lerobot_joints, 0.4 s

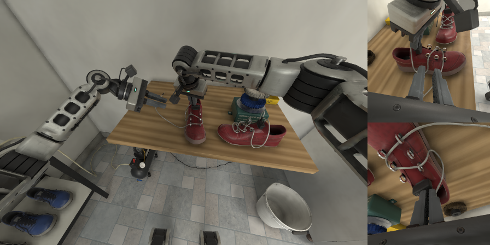R joints 91 8 -91 74 -114 89 -91, 561 -18 120, 39 -16 -91, 38 93 0, 4. L joints 43 39 -31 94 -81 70 -72, 504 101 150, 17 -87 -47, -94 0 -35, 15. Torso joints 405. Base. Camera 120 4 431, 71 3 -71, 5 -100 0
{"right_j1.pos": 90.9, "right_j2.pos": 7.5, "right_j3.pos": -91.2, "right_j4.pos": 74.1, "right_j5.pos": -113.6, "right_j6.pos": 88.8, "right_j7.pos": -90.8, "right_grip.pos": 3, "left_j1.pos": 43.2, "left_j2.pos": 38.6, "left_j3.pos": -31.4, "left_j4.pos": 94.4, "left_j5.pos": -80.6, "left_j6.pos": 69.6, "left_j7.pos": -71.6, "left_grip.pos": 13, "t1.pos": 405.3, "forward.pos": 0.0, "left.pos": 0.0, "turn_left.pos": 0.0}

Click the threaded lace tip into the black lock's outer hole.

{"right_j1.pos": 91.2, "right_j2.pos": 7.6, "right_j3.pos": -91.0, "right_j4.pos": 74.2, "right_j5.pos": -112.9, "right_j6.pos": 89.1, "right_j7.pos": -90.9, "right_grip.pos": 0, "left_j1.pos": 43.3, "left_j2.pos": 38.7, "left_j3.pos": -31.4, "left_j4.pos": 94.4, "left_j5.pos": -80.5, "left_j6.pos": 69.7, "left_j7.pos": -71.5, "left_grip.pos": 13, "t1.pos": 405.3, "forward.pos": 0.0, "left.pos": 0.0, "turn_left.pos": 0.0}
